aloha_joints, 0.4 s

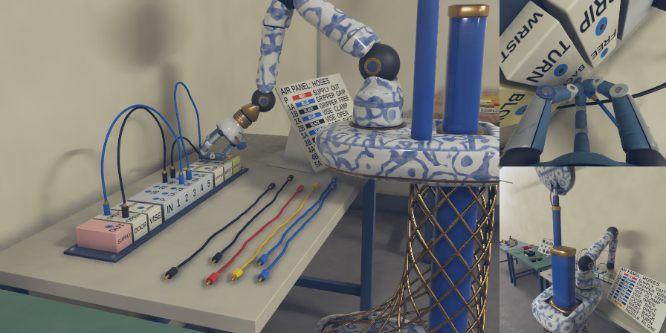R joints 16 47 10 126 -26 -39 -4, 585 16 77, 71 24 -66, 62 21 75, 2, tips 0 -6 142, 10 2 144, -11 2 144. Torso joints 594. Base. Camera -45 1639 530, 27 -92 -27, -96 -28 -3
[0.282, 0.827, 0.167, 2.193, -0.448, -0.683, -0.072, 0.02, 0.000, -0.006, 0.142, 0.010, 0.002, 0.144, -0.011, 0.002, 0.144, 0.594, 0.000, 0.000, 0.000]

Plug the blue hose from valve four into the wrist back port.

[0.266, 0.808, 0.171, 2.158, -0.446, -0.546, -0.044, 0.13, 0.000, 0.011, 0.131, -0.017, -0.010, 0.121, 0.018, -0.011, 0.120, 0.594, 0.000, 0.000, 0.000]
